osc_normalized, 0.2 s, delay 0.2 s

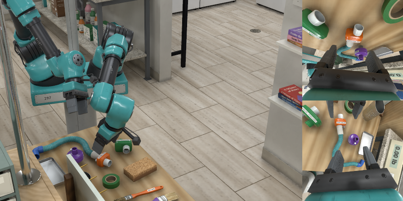R 635 -57 178, 66 -3 -75, 59 -60 54, 54. L 762 20 98, -28 -31 -91, 69 -72 3, 80. Camera 2084 -153 1032, -84 22 -50, 26 97 0

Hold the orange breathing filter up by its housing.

[-0.002, 0.001, 0.003, 0.009, 0.009, 0.001, -0.15, 0.000, 0.000, 0.000, 0.000, 0.000, 0.000, -0.70]
